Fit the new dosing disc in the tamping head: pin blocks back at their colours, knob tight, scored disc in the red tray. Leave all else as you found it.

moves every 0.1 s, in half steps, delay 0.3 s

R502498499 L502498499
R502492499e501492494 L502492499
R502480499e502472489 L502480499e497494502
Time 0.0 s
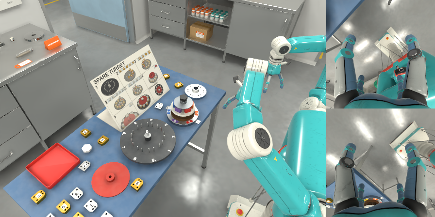C544 R633687483500600501455501411126t500427623i572500623m500572623r428500623e706636478 L578669412500600499544500590126t500573623i573500623m500427623r427500623e558630345

R502466499e502454486 L503464498e496484505
R502452499501500502500e501444484 L503452498e498474504
R502444499e501444484 L503446500501500502500e504468505
R502450499e500448490 L501450502e502466503
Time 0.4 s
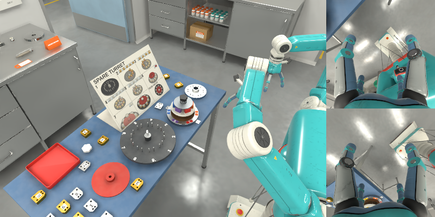C544 R633683483500600501455501411126t500427623i572500623m500572623r428500623e706631476 L578665412500600499544500590126t500573623i573500623m500427623r427500623e557628345

R502454499e500450493 L500454500e501466502
R500458500e498452494 L502458499e501466502
R500460500e498454494 L502460499e501468502
R502460499e498454494 L500460500e501468502
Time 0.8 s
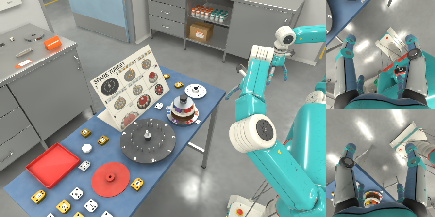C544 R634672482500600501455501411126t500427623i572500623m500572623r428500623e706619473 L578654412500600500544500590126t500573623i573500623m500427623r427500623e558621346

R502460499e498452494 L500462500e501468502
R500460500e497450492 L502460499e500468503
R500464500e495450494 L500464500499500498500e498470501
R500476500e495456494 L500476500e496476501
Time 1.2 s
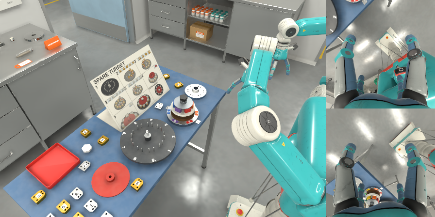C544 R633664482500600501455501410126t500427623i572500623m500572623r428500623e706609472 L578646412500600500545500590126t500573623i573500623m500427623r427500623e558613346

R501490502499500498500e495474494 L500490500e494492502
hold
hold
hold
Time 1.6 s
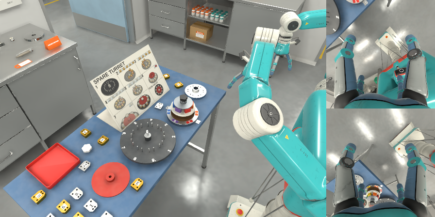C544 R633659483500600501455501410126t500427623i572500623m500572623r428500623e705600470 L578641412501600499544500590126t500573623i573500623m500427623r427500623e558609347

hold
B501500500
B508500500
B520500500
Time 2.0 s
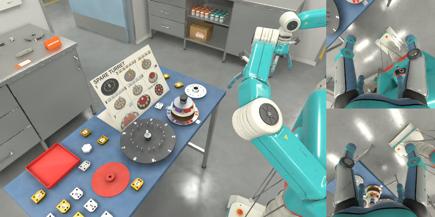C544 R633659483500600500455501410126t500427623i572500623m500572623r428500623e705600470 L578641412501600499545500590126t500573623i573500623m500427623r427500623e558609347

B532500500
R494500502 B543500500
R497498500500500500500 B552500500
B558500499
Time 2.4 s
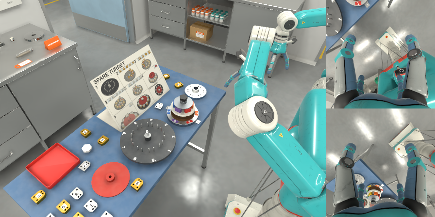C544 R626659486500600501455501411126t500427623i572500623m500572623r428500623e697600474 L571641416500600499545500590126t500573623i573500623m500427623r427500623e550609350

B562500499
B563500499
B562500499
B557500499
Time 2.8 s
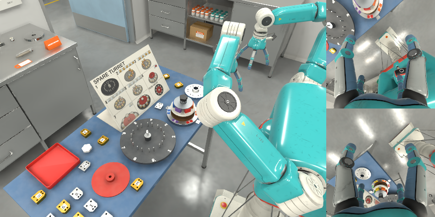C544 R604659497500600501455501411126t500427623i572500623m500572623r428500623e676600485 L549641427501600499544500590126t500573623i573500623m500427623r427500623e528609361

B551500499
B541500499
B530500499
B517500499
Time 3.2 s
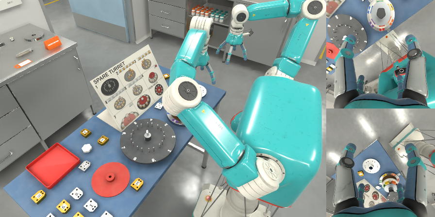C544 R582659509500600501455501411126t500427623i572500623m500572623r428500623e654600496 L527642438501600499545500590126t500573623i573500623m500427623r427500623e506609372

B506500498
B501500491
B500500480
R501498502 B499499467
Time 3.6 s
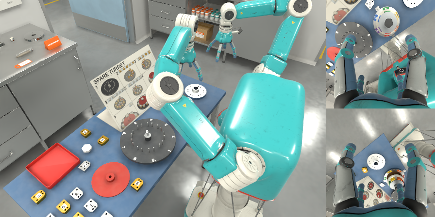C544 R575659512500600501455501411126t500427623i572500623m500572623r428500623e647600499 L519641442501600499545500589126t500573623i573500623m500427623r427500623e499609376

B499499457
B499497448
R502498499 B500496440
L501498502 B500494433
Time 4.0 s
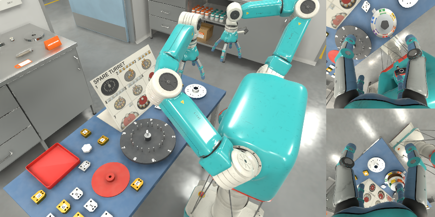C544 R586659512500600501447501415126t500427623i572500623m500572623r428500623e655600493 L524641447501600499552500585126t500573623i573500623m500427623r427500623e498609384

B500493428
R502498499 B500491424
B500489423
B500486424
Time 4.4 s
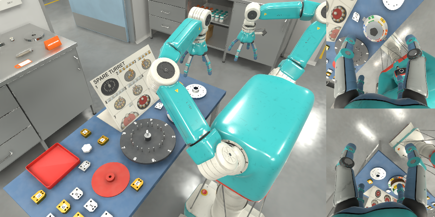C544 R605659510500600501434501425126t500427623i572500623m500572623r428500623e669600482 L534641456500600499566500575126t500573623i573500623m500427623r427500623e497609396

L502498499 B501484425
R502496499 B501482430
B501480439
B502478440
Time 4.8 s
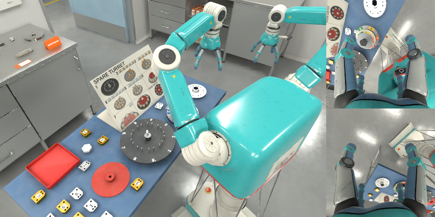C544 R635659500500600501417501445126t500427623i572500623m500572623r428500623e690600454 L552641467500600499583500556126t500573623i573500623m500427623r427500623e501609421

B504477446
L501498502 B504475462
R497498502 B504474477
B504473485
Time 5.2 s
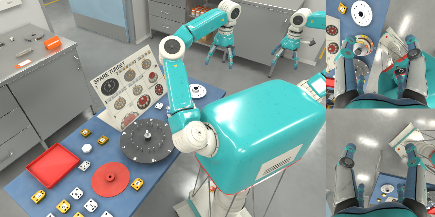C544 R654659489500600501408501461126t500427623i572500623m500572623r428500623e700600433 L566641472500600499592500539126t500573623i573500623m500427623r427500623e508609435

L500498497 B503473495
R502498499 L500498497
hold
hold
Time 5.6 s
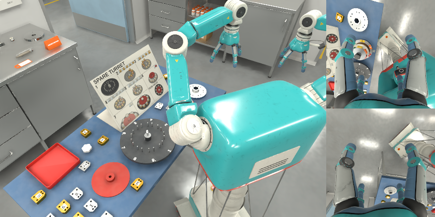C544 R658659487500600500406501466126t500427623i572500623m500572623r428500623e701600428 L569641474500600499594500534126t500573623i573500623m500427623r427500623e509609440

R500498500
hold
hold
hold
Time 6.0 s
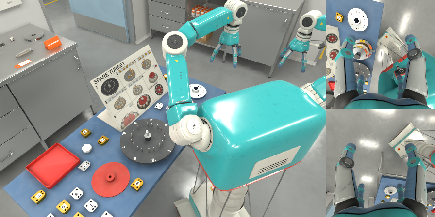C544 R658659487501600500406501465126t500427623i572500623m500572623r428500623e701600429 L569641473500600499594500535126t500573623i573500623m500427623r427500623e509609440

B504500503
B516500510
B527500514
B530501524
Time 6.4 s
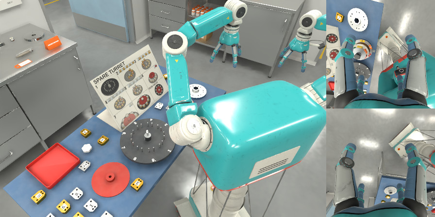C544 R657659488500600501406501465126t500427623i572500623m500572623r428500623e700600430 L569641473500600499594500535126t500573623i573500623m500427623r427500623e509609440

B521502530
hold
hold
hold
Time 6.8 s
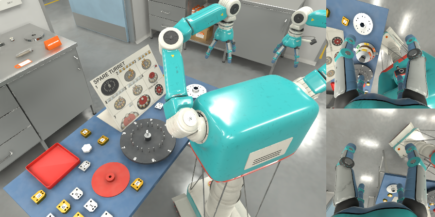C544 R651659500500600500407500463126t500427623i572500623m500572623r428500623e697600439 L563642484500600499593501537126t500573623i573500623m500427623r427500623e505609447

hold
hold
hold
hold
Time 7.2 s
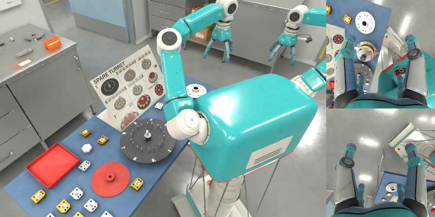C544 R649659501500600501408501461126t500427623i572500623m500572623r428500623e695600445 L562641483500600499592500539126t500573623i573500623m500427623r427500623e503609447

hold
hold
hold
Rt500508500i492500500m500492500r508500500 L499500496500504500500t500492500i491500500m500509500r509500500 B500500500
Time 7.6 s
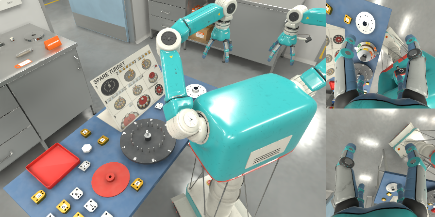C544 R649659501500600500408501461126t500427623i572500623m500572623r428500623e695600446 L561641483500600499592500540126t500573623i573500623m500427623r427500623e503609447

Rt500512500i488500500m500488500r512500500 L494504495500512500500t500488500i488500500m500512500r512500500e491494494
Rt500511500i489500500m500489500r511500500 L482512493500528500500t500489500i489500500m500511500r511500500e477494492
Rt500509499i490500499m500490499r510500499 L475520486500544500500t500491499i490500499m500510499r510500499e463506497
Rt500506500i490500500m500490500r510500500 L467530482500560500500t500494500i489500500m500511500r511500500
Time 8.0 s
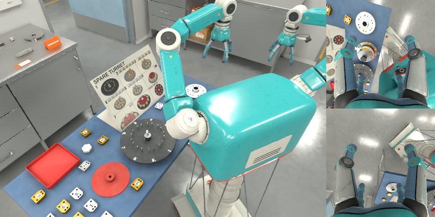C544 R649659502500600500408501461123t500432624i568500624m500568624r432500624e695600446 L561642483500600499593500537123t500568624i568500624m500432624r432500624e503609447

Rt500505500i489500500m500489500r511500500 L460536479500570500500t500495500i489500500m500511500r511500500
Rt500505500i488500500m500488500r512500500 L459538478500574500500t500495500i489500500m500511500r511500500
Rt500506500i489500500m500489500r511500500 L459538478500574500500t500494500i495500500m500505500r505500500e448526493
Rt500508500i496500500m500496500r504500500 L459538478501574502500t500492500i496500500m500504500r504500500e451516487
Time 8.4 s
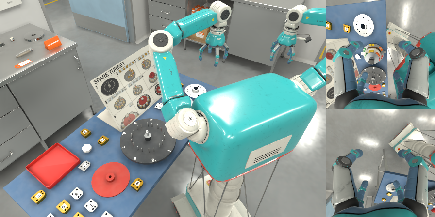C544 R649659502500600500408501461096t500444623i553500623m500553623r447500623e695600446 L554649480500600499600500494096t500556623i553500623m500447623r447500623e493613446

Rt500508500i496500500m500496500r504500500 L459538478501574502500t500499500e450524489
Rt500508500 L459536478500574500500t500495500i485500498m500515498r515500498e451536494
Rt500504500i487500498m500487498r513500498 L460536479500574500500t500499500i499500500m500501500r501500500e454542494
Ri499500500m500499500r501500500 L459538478500576500500t500496500e454544491
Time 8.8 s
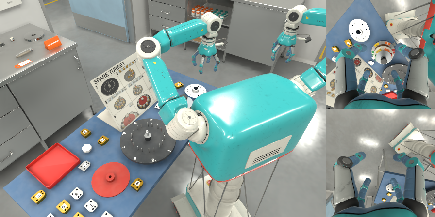C544 R649659502500600500408501461080t500451623i545500623m500545623r455500623e695600446 L546656476499600500585501447083t500549623i547500623m500453623r453500623e484617445

Rt500509499i489500498m500489498r511500498 L459538478498574501500e455544489
Rt500502500i505500501m500505501r495500501 L459538478498574501500e458540486
L460536479500574500500e459544485
L460536479500574500500e459540481
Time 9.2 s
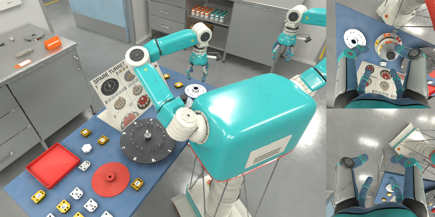C544 R649659502500600500408501461068t500456623i538500623m500538623r462500623e695600446 L537665471500600500543500410077t500547623i544500623m500456623r456500623e473625443

Ri503500500m500503500r497500500 L460538479501574502500e459518471
Rt500499500 L464542482501568502500e462518471
L468544484498556501500e469528478
L480536490498536501500
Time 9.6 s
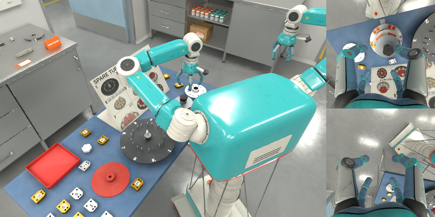C544 R649659502500600500408501461070t500458623i542500624m500542624r458500624e695600446 L527675466500600500482500402078t500546623i545500623m500455623r455500623e462634438

L491526494500516500500
L499514496
L502506499500500500500
hold
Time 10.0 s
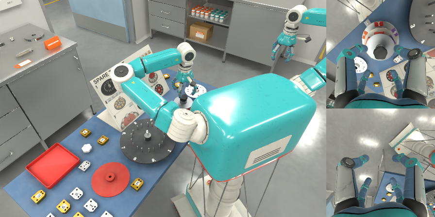C544 R649659502500600500408501461071t500458623i542500623m500542623r458500623e695600446 L522684464500600500455500411078t500546623i545500623m500455623r455500623e457640434

L500498500
hold
hold
hold
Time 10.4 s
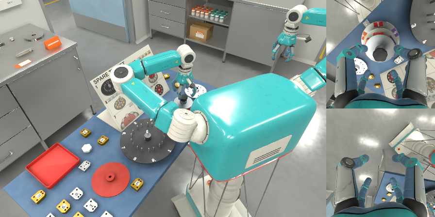C544 R649659502500600500408501461071t500458623i542500623m500542623r458500623e695600446 L522685464500600500455500411078t500546623i545500623m500455623r455500623e457640434

hold
hold
R500496497 L500496497
hold
L502496499
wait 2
L500498497500504500500t500496500i496500500m500504500r504500500
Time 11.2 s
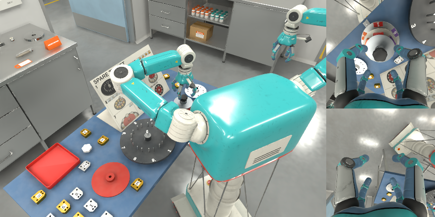C544 R649659501501600500408501461071t500458623i542500623m500542623r458500623e695600445 L522684464500600500455500411078t500546623i545500623m500455623r455500623e457640434

L500500497500508500500t500495500i495500500m500505500r505500500
L500504500500518500500t500495500
L501510502500528500500t500495500i495500500m500505500r505500500
L503514500500532500500t500495500i495500500m500505500r505500500
L502518499500534500500t500495500i495500500m500505500r505500500
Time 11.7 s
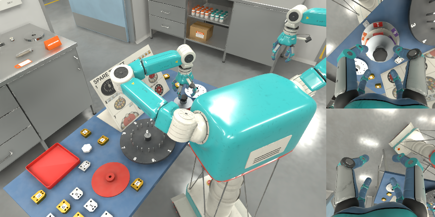C544 R649659501500600500408501461071t500458623i542500623m500542623r458500623e695600445 L522685463500600500451500413071t500542623i542500623m500458623r458500623e457641434

L502526499501528502500t500495500i495500500m500505500r505500500
L502532499501518502500t500495500i495500500m500505500r505500500
L500522500500508500500t500495500i495500500m500505500r505500500
L500512500t500494500i494500500m500506500r506500500
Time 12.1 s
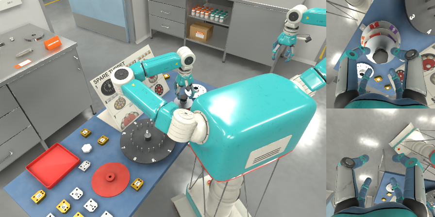C544 R649659501500600500408501461071t500458623i542500623m500542623r458500623e695600445 L523689464500600500431500427060t500537623i537500623m500463623r463500623e457645435

Lt500494500i495500500m500505500r505500500
Lt500494500i495500500m500505500r505500500
Lt500494500i494500500m500506500r506500500
Lt500494500i494500500m500506500r505500500
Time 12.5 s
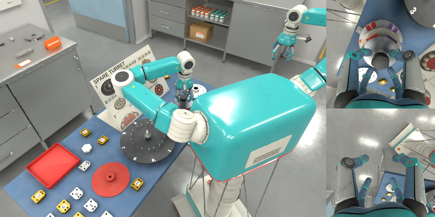C544 R649659501500600500408501461071t500458623i542500623m500542623r458500623e695600445 L523694464500600500427500431048t500530623i531500623m500469623r469500623e457647435

Lt500494500i494500500m500506500r506500500
Lt500500499i494500500m500506500r506500500
Lt500497499i498500499m500503499r503500499
L502498499500492500500t500486494i482500492m500518492r518500492
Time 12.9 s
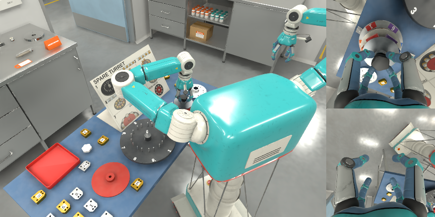C544 R649659501500600500408501461071t500458623i542500623m500542623r458500623e695600445 L523694464500600500427500431036t500524624i525500623m500474624r474500623e457647435

L500498497500454500500t500474487i468500481m500532481r532500481
L500498497500412500500t500469481i461500471m500540471r540500471
L500496500499392498500
L500496500500388497500i462500472e496488495
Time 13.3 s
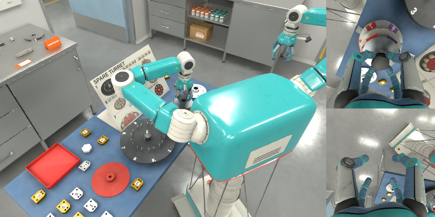C544 R649659501501600500408501461071t500458623i542500623m500542623r458500623e695600445 L523694464500600500432500426034t500523624i523500623m500476623r476500623e457647435

L499496498502386499500r538500472
L499496498500388500500
L499496498500388500500
L499496498500388500500e502486499
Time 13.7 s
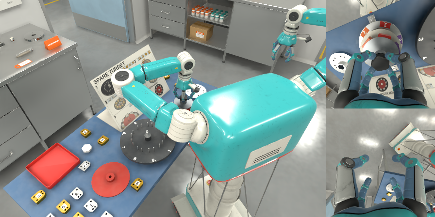C544 R649659501500600500408501461071t500458623i542500623m500542623r458500623e695600446 L523694464500600500504500400032t500522623i522500623m500477623r477500623e457645435

L499496498499386498500
L499496498500388497500
L499496498502388499500
L500496497500390500500e500480497
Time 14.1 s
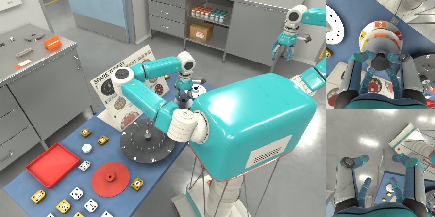C544 R649659501500600500408501461071t500458623i542500623m500542623r458500623e695600446 L523694464500600500570500429032t500522623i522500623m500477623r477500623e457643435

L500496497500390500500
L500496497500388500500
L500496497499388498500
L500496497499390498500
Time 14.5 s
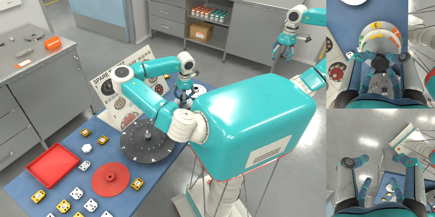C544 R649659501500600500408501461071t500458623i542500623m500542623r458500623e695600445 L523694464500600500600500505032t500522623i522500623m500477623r477500623e457640434

L499496496500390500500
L500496497500388500500e502478496
L500496497500388500500
L500496497502388499500
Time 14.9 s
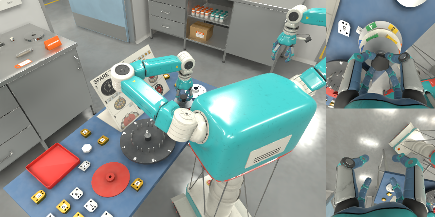C544 R649659502501600500408501461071t500458623i542500623m500542623r458500623e695600446 L523694464500600500563500577032t500522623i522500623m500477623r477500623e457638434

L502496496502388499500
L502496496499390498500
L500496497499388498500
L502496496500388500500
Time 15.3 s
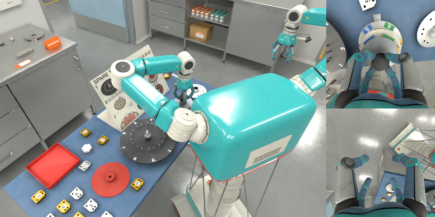C544 R649659501500600500408501461071t500458623i542500623m500542623r458500623e695600446 L522693464500600500484500599032t500522623i522500623m500477623r477500623e457634433

L502496496500388500500e505478496
L500496497499396498500
L500496497500436500500
L502496499500478500500
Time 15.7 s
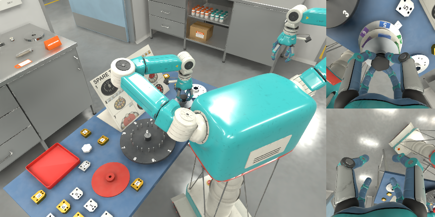C544 R649659501501600500408501461071t500458623i542500623m500542623r458500623e695600446 L522693464499600500411499545032t500522623i522500623m500477623r477500623e458630433

hold
L502496499502500499500
hold
hold
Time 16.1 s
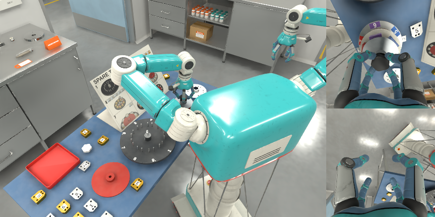C544 R649659501501600500408501461071t500458623i542500623m500542623r458500623e695600445 L522693464500600499400500508032t500522623i522500623m500477623r477500623e459629432

L502496499500498500500t500477487i470500481m500531481r531500482
L502496499500496500500t500492497i488500496m500512496r512500496
Lt500501500i501500500m500499500r499500500
L502496499500508500500t500502500i502500500m500498500r498500500
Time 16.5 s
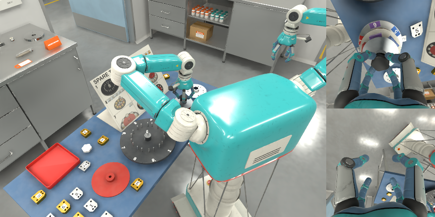C544 R649659501501600500408501461071t500458623i542500623m500542623r458500623e695600445 L522693464500600500400500508032t500522623i522500623m500477623r477500623e459629432

L502498499500546500500t500503500i503500500m500497500r497500500
L502498499500588500500t500503500i503500500m500497500r497500500
L500498500501608502500t500507500i507500500m500494500r494500500
L500498500501610502500t500506499i505500500
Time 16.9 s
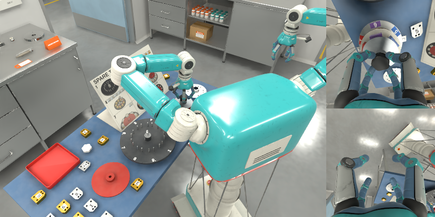C544 R649659501501600500408501461071t500458623i542500623m500542623r458500623e695600445 L523693464500600500401500513037t500525624i525500623m500475623r474500623e459629432

L502498499500610500500t500504500r497500500
L499498498501612502500t500501500e498510501
L499498498501610502500t500499500
L502496499501610502500
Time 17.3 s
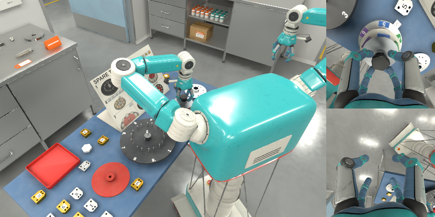C544 R649659501500600500408501461071t500458623i542500623m500542623r458500623e695600445 L523693464500600500440500580049t500532623i530500623m500470623r469500623e458633433

L502498499500612500500
L500498500500612500500
L499498498501612502500
L500496497501610502500
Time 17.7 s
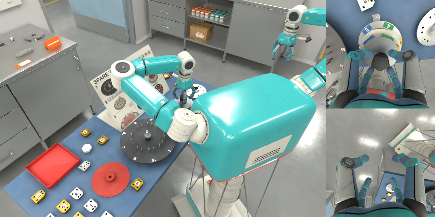C544 R649659501500600500408501461071t500458623i542500623m500542623r458500623e695600445 L523693464500600500519500598049t500531623i531500623m500469623r469500623e457636434

L502498499500610500500e498510501
L500498500500610500500
L500498500501612502500
L502498499501614502500
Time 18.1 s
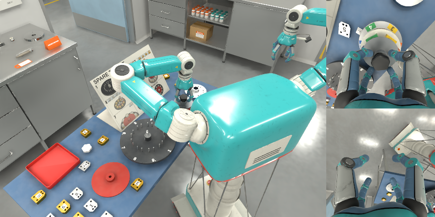C544 R649659501500600500408501461071t500458623i542500623m500542623r458500623e695600445 L523693464500600500586500552049t500531623i531500623m500469623r469500623e457639434

L500498497501610502500
L499498498501610502500
L500498500500612500500
L500496500498612501500e502508503
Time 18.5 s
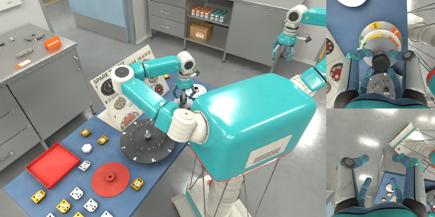C544 R649659501500600500408501461071t500458623i542500623m500542623r458500623e695600446 L523693464500600500596500471049t500531623i531500623m500469623r469500623e457642434

L502498499500612503500
L502498499501612502500
L500498497500612500500
L499498498500612500500
